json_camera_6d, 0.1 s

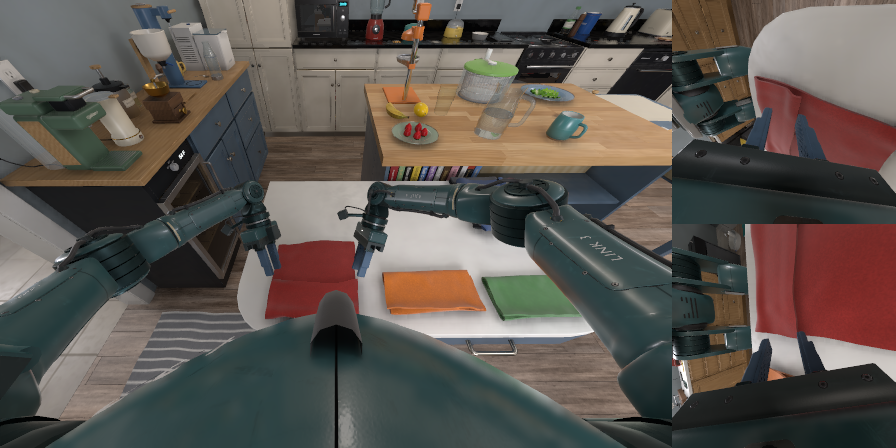R 63 123 616, -27 95 16, -21 -23 95, 36. L -173 120 613, 26 95 17, 21 -23 95, 34. Base. Head 0 49. Camera 1402, 0 -66 -75
{"right": {"position": [0.063, 0.123, 0.616], "rotation": [-0.939, -0.224, -0.262, -0.211, -0.226, 0.951], "gripper": 0.036}, "left": {"position": [-0.173, 0.120, 0.613], "rotation": [-0.944, 0.207, 0.258, 0.211, -0.226, 0.951], "gripper": 0.034}, "base": [0.000, 0.000, 0.000], "head": [0.001, 0.852]}

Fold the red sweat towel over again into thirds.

{"right": {"position": [0.060, 0.100, 0.624], "rotation": [-0.955, -0.190, -0.228, -0.165, -0.300, 0.940], "gripper": 0.044}, "left": {"position": [-0.171, 0.099, 0.620], "rotation": [-0.957, 0.175, 0.231, 0.169, -0.307, 0.936], "gripper": 0.044}, "base": [0.000, 0.000, 0.000], "head": [0.001, 0.851]}
